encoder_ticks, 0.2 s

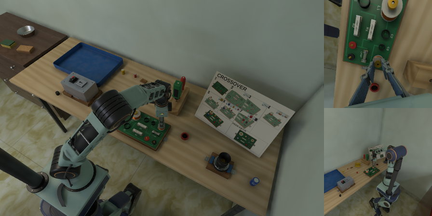R joints 56 35 44 105 -31 53 -117, 470 -187 68, -1 -1 -100, 88 48 -1, 23. Torso joints 281. Base. Camera -67 -461 1010, 54 27 -80, 46 -89 1
2686,2445,2548,3239,1699,2652,721,23,281,0,0,2048

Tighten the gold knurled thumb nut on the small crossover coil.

2656,2427,2502,3242,1735,2635,880,1,281,0,0,2048
